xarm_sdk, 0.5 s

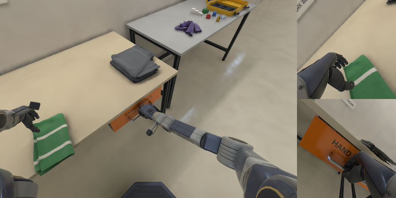R 568 46 690, 36 34 -87, 62 61 49, 0, tips 15 40 123, 21 53 125, 4 52 124, -13 55 122, -28 56 110. L 389 491 903, 0 0 -100, -84 -55 0, 59, tips 15 -10 124, 21 -83 126, 4 -83 125, -13 -84 122, -28 -86 109. Base. Head 0 52. Camera 109 2 1437, 61 0 -79, 0 -100 0
right.set_servo_cartesian([568.1, 46.0, 690.0, 150.5, 0.4, 134.3])
right.set_gripper_position(0)
right.move_thumb(15.2, 40.2, 123.3)
right.move_index(20.7, 52.6, 124.7)
right.move_middle(3.9, 51.8, 124.0)
right.move_ring(-12.6, 54.9, 121.6)
right.move_little(-27.7, 56.3, 109.6)
left.set_servo_cartesian([388.6, 491.0, 902.9, 179.9, 0.1, -56.8])
left.set_gripper_position(518)
left.move_thumb(14.8, -9.8, 124.2)
left.move_index(21.2, -83.4, 125.7)
left.move_middle(4.2, -83.3, 125.5)
left.move_ring(-12.9, -84.1, 121.9)
left.move_little(-27.7, -86.0, 109.2)
base.move(0.0, 0.0, 0.0)
head.move(0.1, 52.0)

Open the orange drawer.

right.set_servo_cartesian([563.4, 42.0, 691.5, 150.4, 0.1, 134.1])
right.move_thumb(19.2, 66.6, 110.6)
right.move_index(19.9, 38.7, 117.8)
right.move_middle(4.1, 45.6, 121.3)
right.move_ring(-12.0, 50.7, 120.2)
right.move_little(-27.8, 52.5, 108.7)
left.set_servo_cartesian([388.3, 490.9, 903.2, 180.0, 0.0, -56.8])
left.set_gripper_position(517)
left.move_thumb(14.8, -10.1, 124.2)
left.move_index(20.3, -84.0, 125.1)
left.move_middle(4.2, -83.9, 125.5)
left.move_ring(-13.1, -84.0, 122.1)
left.move_little(-27.8, -86.2, 109.1)
base.move(-0.1, -0.1, 0.0)
head.move(0.0, 52.0)
